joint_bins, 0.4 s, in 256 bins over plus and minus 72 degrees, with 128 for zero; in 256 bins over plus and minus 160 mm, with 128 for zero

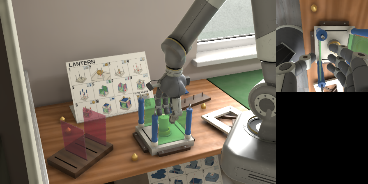R joints 13 8 -2 137 -14 34 26, 418 -109 161, 8 -7 -99, 70 -70 10, 30, tips 0 -28 176, 30 26 178, 0 25 178, -30 26 178. Torso joints 776. Base. Camera 22 922 793, 41 -80 -44, -89 -45 -1

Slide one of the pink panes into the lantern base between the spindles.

126 120 128 122 124 144 128 52 128 128 128 128 128 128 128 128 128 128 128 128 128 128 128 128
